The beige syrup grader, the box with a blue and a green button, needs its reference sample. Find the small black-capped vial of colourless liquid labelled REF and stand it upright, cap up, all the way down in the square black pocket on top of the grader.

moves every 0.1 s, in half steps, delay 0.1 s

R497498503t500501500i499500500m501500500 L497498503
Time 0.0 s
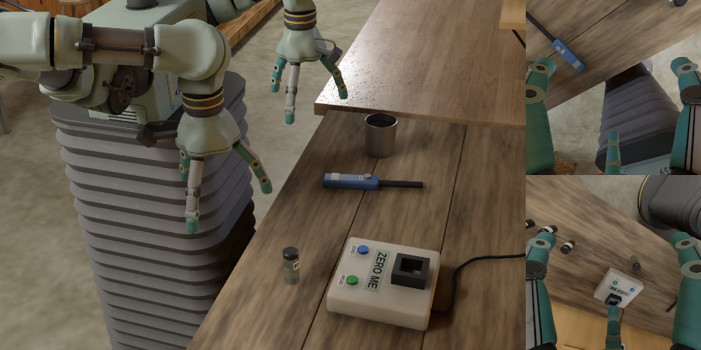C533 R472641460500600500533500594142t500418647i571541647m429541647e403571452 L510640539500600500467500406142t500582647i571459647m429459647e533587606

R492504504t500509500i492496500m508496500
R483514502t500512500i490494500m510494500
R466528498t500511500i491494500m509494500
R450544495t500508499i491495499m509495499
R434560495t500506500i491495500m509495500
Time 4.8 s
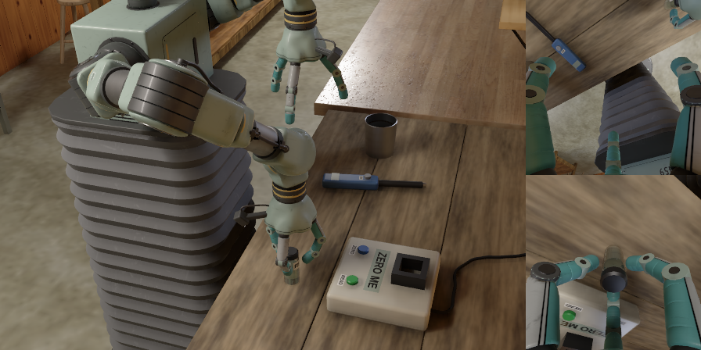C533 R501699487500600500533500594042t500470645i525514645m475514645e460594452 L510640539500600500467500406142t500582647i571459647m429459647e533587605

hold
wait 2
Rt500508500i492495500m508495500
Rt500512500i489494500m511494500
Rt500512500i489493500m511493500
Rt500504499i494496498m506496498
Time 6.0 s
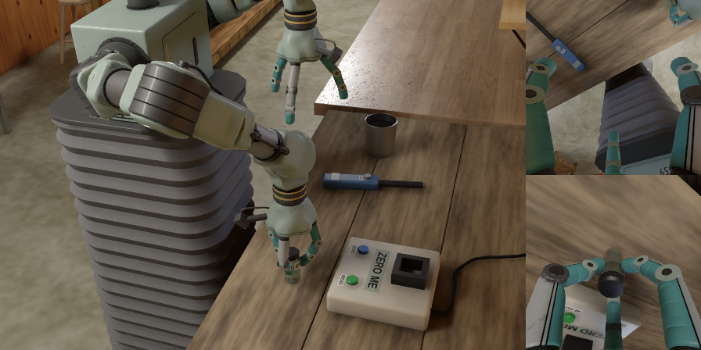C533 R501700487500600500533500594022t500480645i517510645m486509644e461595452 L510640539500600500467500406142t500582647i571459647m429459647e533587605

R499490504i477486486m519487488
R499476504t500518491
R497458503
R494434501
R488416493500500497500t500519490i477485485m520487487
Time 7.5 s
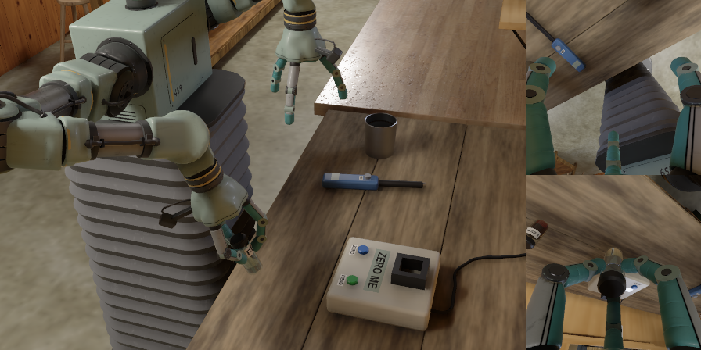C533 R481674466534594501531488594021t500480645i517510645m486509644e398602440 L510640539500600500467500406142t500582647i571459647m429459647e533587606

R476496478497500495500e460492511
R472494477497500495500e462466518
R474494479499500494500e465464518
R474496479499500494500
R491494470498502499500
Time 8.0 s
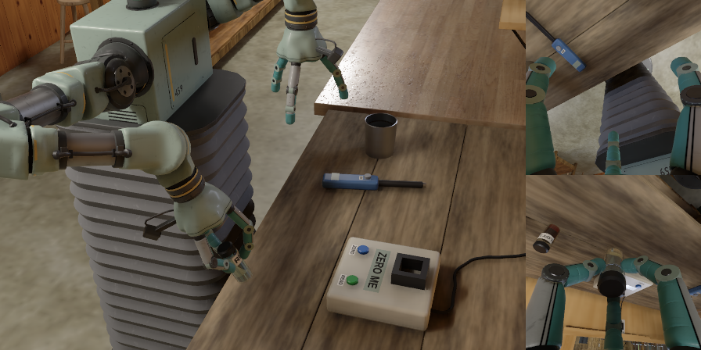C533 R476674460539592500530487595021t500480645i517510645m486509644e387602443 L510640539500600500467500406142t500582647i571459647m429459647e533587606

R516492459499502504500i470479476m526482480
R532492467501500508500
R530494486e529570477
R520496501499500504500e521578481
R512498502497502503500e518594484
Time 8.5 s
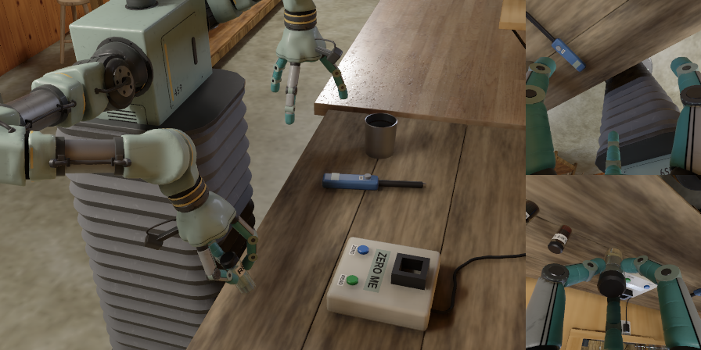C533 R479674453536593501530487594021t500480645i517510645m486509644e389606441 L510640539500600500467500406142t500582647i571459647m429459647e533587606

R513496506e527610486 Le500502497
R521494512500500503500e540606486
R527494514i471479477m525482481e552584490
R525498513499500504500e548560492
R522498511499500504500e545546495
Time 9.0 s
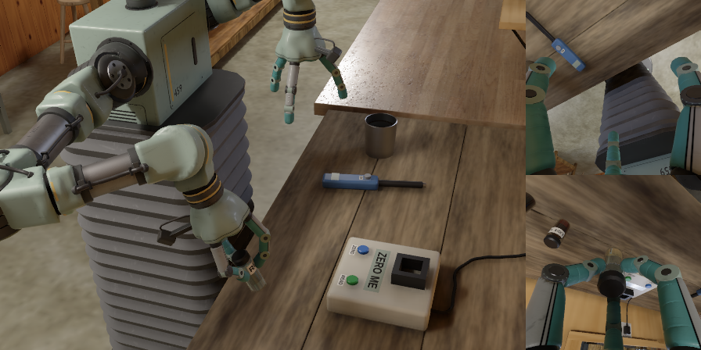C533 R484673454534594500531488594021t500480645i517510645m486509644e396627438 L510640539500600500467500406142t500582647i571459647m429459647e533587606

R521496509499500504500e544538497
R530496511499500504500e558544498
R559496520500500510500
R590496529499500517500t501526485m524482482
R612494537499500523500
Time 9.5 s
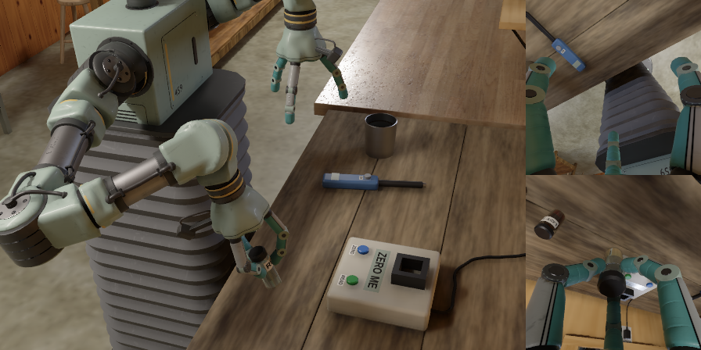C533 R491673456530595500532490594021t500480645i517510645m486508644e409637437 L510640539500600500467500406142t500582647i571459647m429459647e533587606

R618494539499500523500e672492524
R616492541498500522500e652466529
R613492538496500520500e645448538
R612490537498500519500e639444548
R613492535499500517500t501525485m523482483e630446559
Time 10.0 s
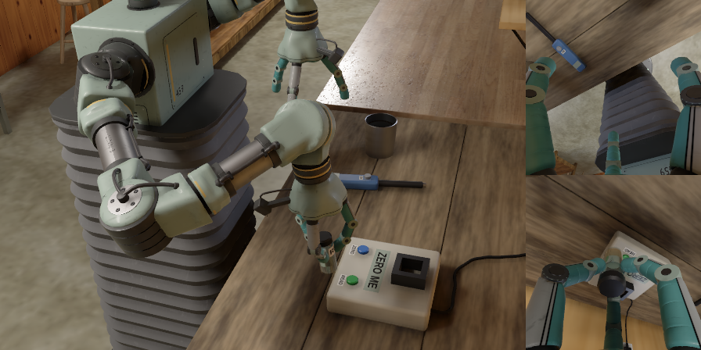C533 R519673464511599500533496594021t500480645i517510645m486508644e448635443 L511640539500600500467500406142t500582647i571459647m429459647e533587606

R613494535499500514500e628462574
R613496535500500510500e622474584
R602504534e604484582
R585508528499500502500
R564516523
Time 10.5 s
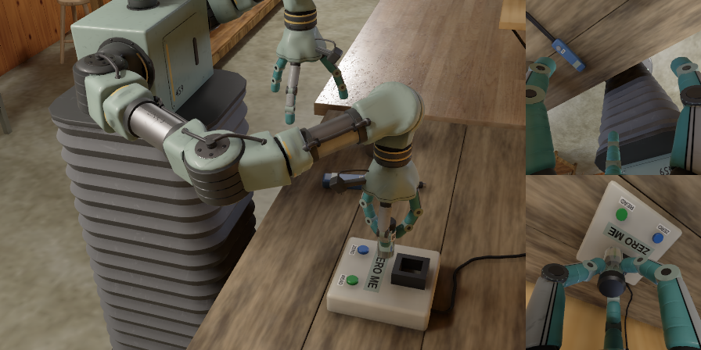C533 R545673472499600500533500594021t500480645i517509645m486508644e477626459 L510640539500600500467500406142t500582647i571459647m429459647e533587605

R545522518e546504551
R525524510t501526485m522483483e528508533
R511520506e518506520
R503510503
hold
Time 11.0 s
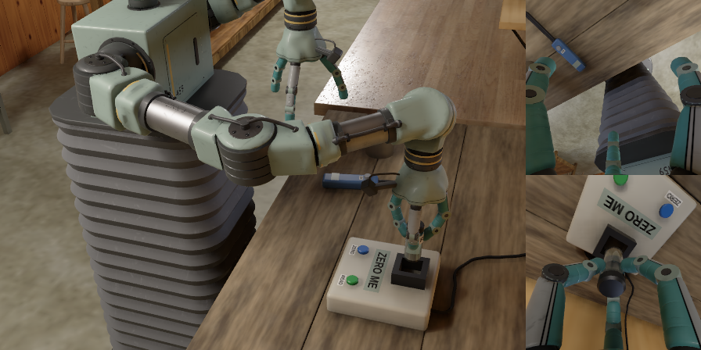C533 R556678475499600499533501594021t500480645i517510645m486508644e486626469 L510640539500600500467500406142t500582647i571459647m429459647e533587605

hold
hold
Rt501525485i472479477m521483484
R496498505
R496502505
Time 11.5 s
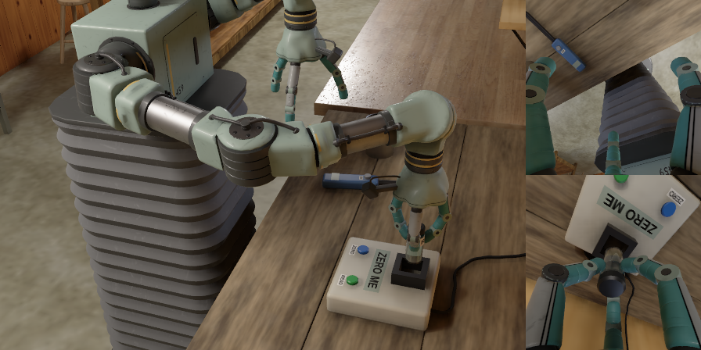C533 R556679475500600499533501594021t500480645i517509645m486508644e486626469 L510640539500600500467500406142t500582647i571459647m429459647e533587605

R495506503t501527484i471479477
R495508503t501528483i471479476m522482483
R495508503
R496508505t501527484i471478476
R496508505
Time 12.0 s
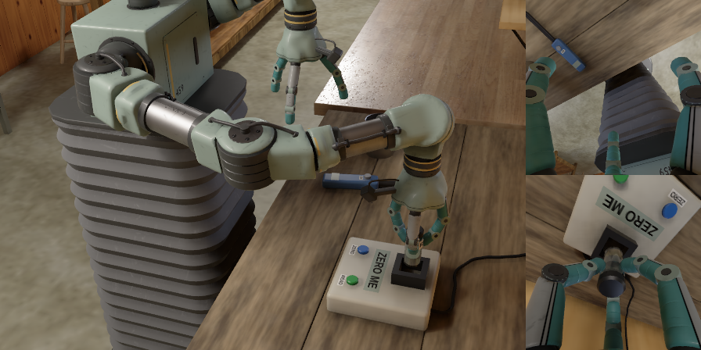C533 R556681475500600499533501594021t500480645i517509645m486508644e485628468 L510640539500600500467500406142t500582647i571459647m429459647e533587605

R496510505
R497510503t501527484m521483484
R497508503
R497508503
R497508503
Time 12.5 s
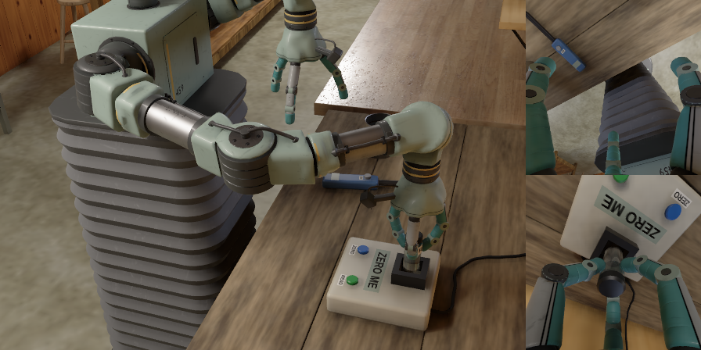C533 R555684475500600499533501594021t500480645i517509645m486508644e485629468 L510640539500600500467500406142t500582647i571459647m429459647e533587605

R497510503
R497508503
R497508503
R497508503
R497510503
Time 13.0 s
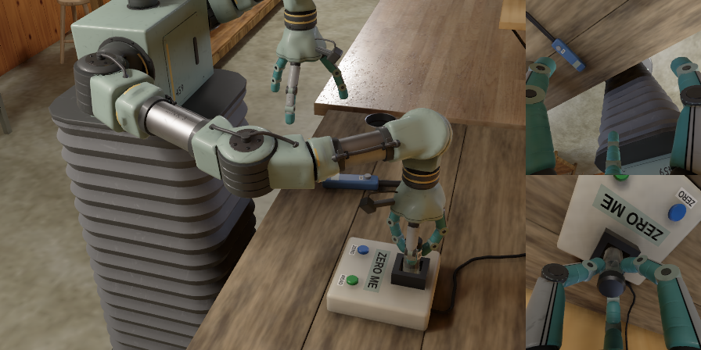C533 R555687475500600499533501594021t500480645i517509645m486508644e485631469 L510640539500600500467500406142t500582647i571459647m429459647e533587605

R497510503
R497508503t501527484m520483485
R497506503
R497506503
R497496503
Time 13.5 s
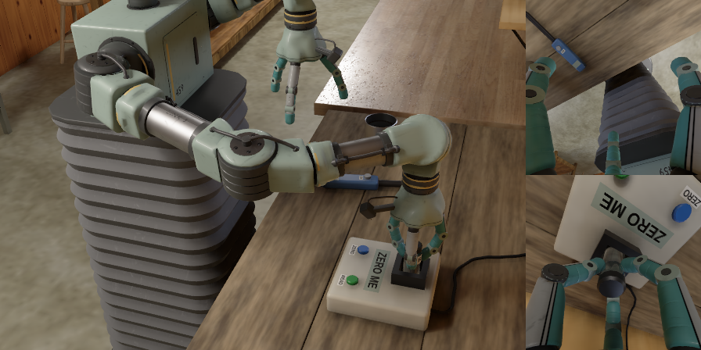C533 R556689475500600499533501594021t500480645i517509645m486508644e485633469 L510640539500600500467500406142t500582647i571459647m429459647e533587605

hold
hold
hold
hold
hold
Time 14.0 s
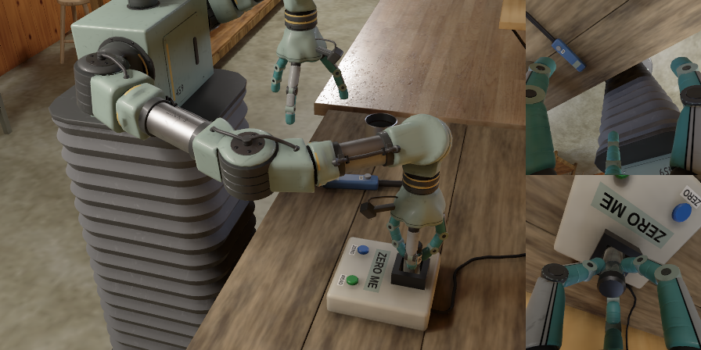C533 R556689475500600499533501594021t500480645i517509645m486508644e485633469 L510640539500600500467500406142t500582647i571459647m429459647e533587605

Rt501526485i471480478m520485487
Rt501513494i486489492m509492495
R497496503t500499500i500499500m500499500
Rt500498500i501500500m499500500
R497494503t500498500i502501500m498501500
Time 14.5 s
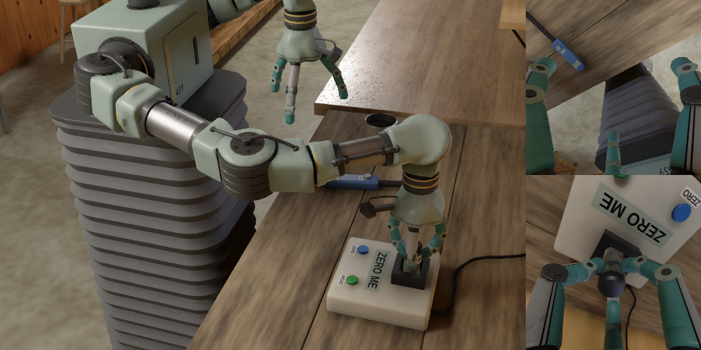C533 R556689475500600499533501594023t500479645i517510645m485508645e485633469 L510640539500600500467500406142t500582647i571459647m429459647e533587605

R497482503t500497500i503502500m497502500
R497464503t500491500i508505500m489506500
R497436503t500485500i513508500m485509501
R495416503t500489501i511507501
R487404507m492505501
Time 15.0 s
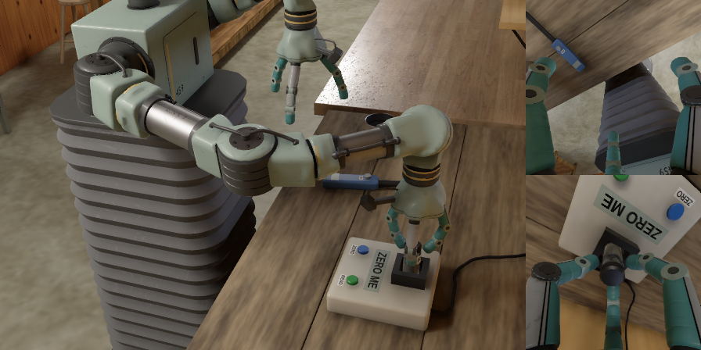C533 R556684475500600499533501594044t500468646i526515646m476514645e485629468 L510640539500600500467500406142t500582647i571459647m429459647e533587605

R477404509
R465418515m498501501
R456440519
R458462517
R467476515
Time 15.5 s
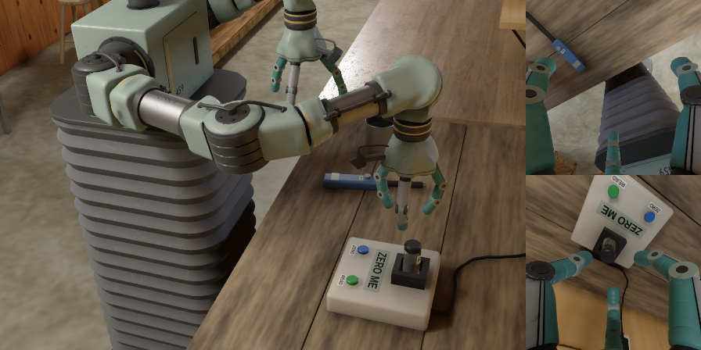C533 R551665477500600499533501594059t500462646i532519647m468519646e482617464 L510640539500600500467500406142t500582647i571459647m429459647e533587605

R481488508
R492494506
hold
hold
hold
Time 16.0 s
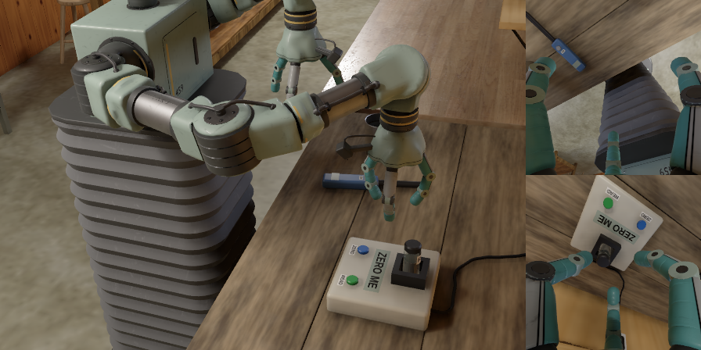C533 R546661479500600499533501594059t500462646i532519647m467519647e479616462 L510640539500600500467500406142t500582647i571459647m429459647e533587605

hold
hold
hold
hold
hold
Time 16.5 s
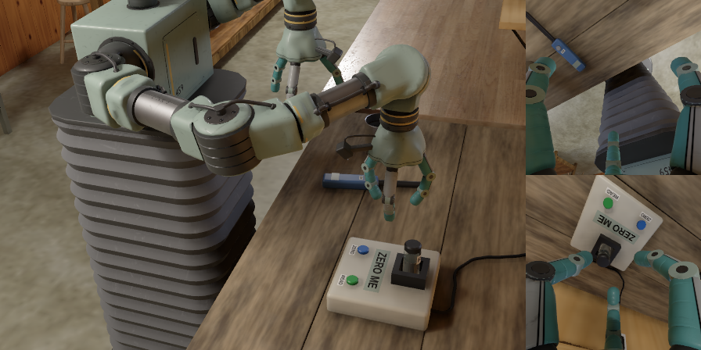C533 R546661479500600499533501594059t500462646i532519647m467519647e479616462 L510640539500600500467500406142t500582647i571459647m429459647e533587605

hold
hold
hold
hold
hold
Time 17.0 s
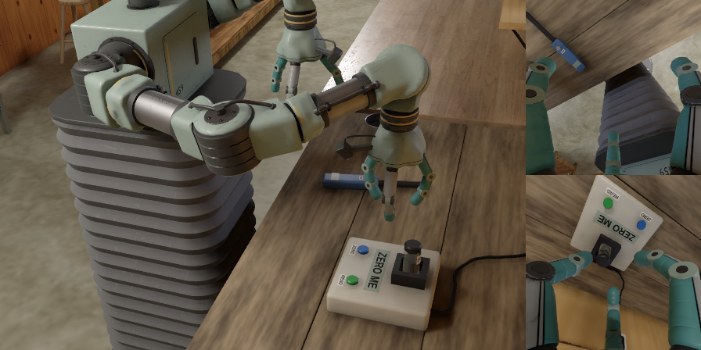C533 R546661479500600499533501594059t500462646i532519647m467519647e479616462 L510640539500600500467500406142t500582647i571459647m429459647e533587605

done
